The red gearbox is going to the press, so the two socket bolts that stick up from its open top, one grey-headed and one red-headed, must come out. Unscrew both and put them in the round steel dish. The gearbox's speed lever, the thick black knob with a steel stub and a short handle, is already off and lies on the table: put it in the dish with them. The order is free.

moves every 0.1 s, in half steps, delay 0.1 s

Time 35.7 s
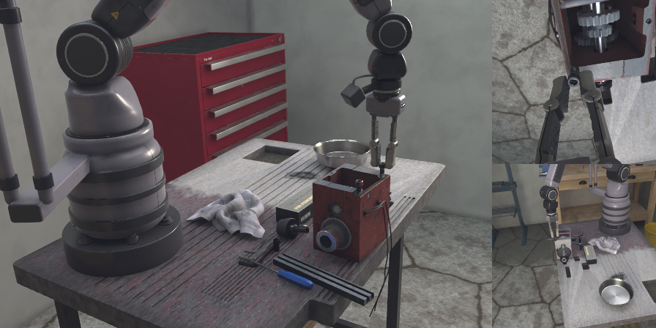C520 R552574453500600500410500545011

R502500496500380500500
R502500496500380498500
R504500496500382498500
R504500496500382498500
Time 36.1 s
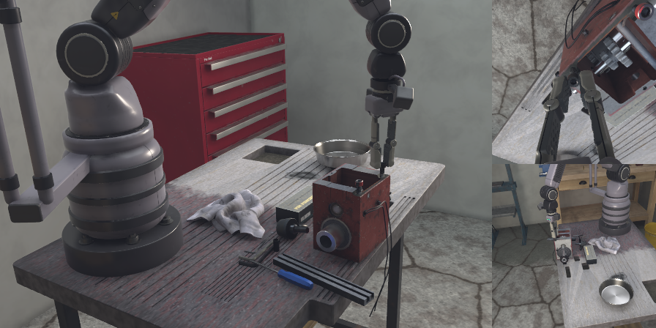C520 R552574453500600501410500457011

R504500496500382498500
R504498498500382498500
R506498498500380496500
R506498498500380496500
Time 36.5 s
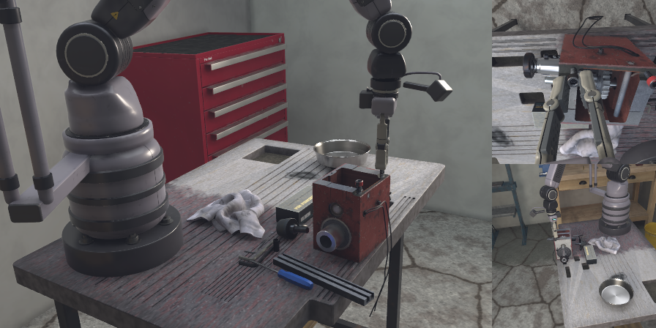C520 R552574452499600500477500403011

R506498498500382498500
R506500500500382498500
R506500500502382496500
R506498500502382496500
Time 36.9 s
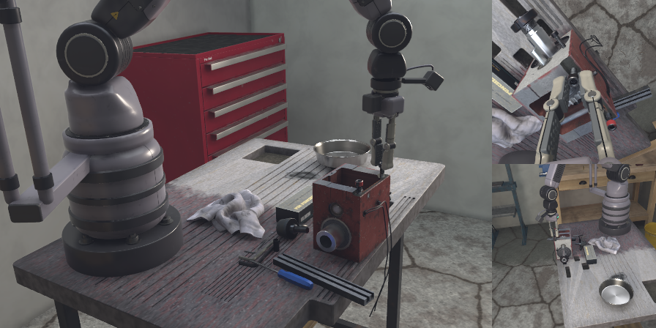C520 R552574452499600500562501421011

R504498502500380498500
R504498502500380498500
R504498502502382498500
R504496502502382498500
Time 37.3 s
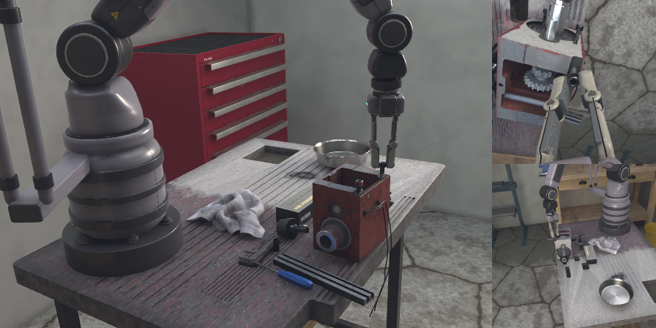C520 R552574452499600500600501499011

R500496500500382498500
R500498500500382498500
R500500500500382500500
R500500500500390500500
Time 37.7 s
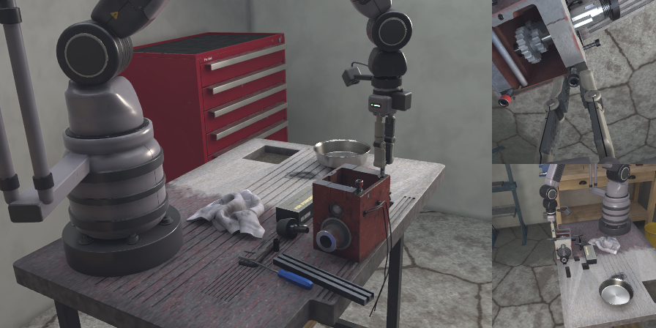C520 R553574452500600500563500578011

R500500500500432500500
R500500500500478500500
hold
hold
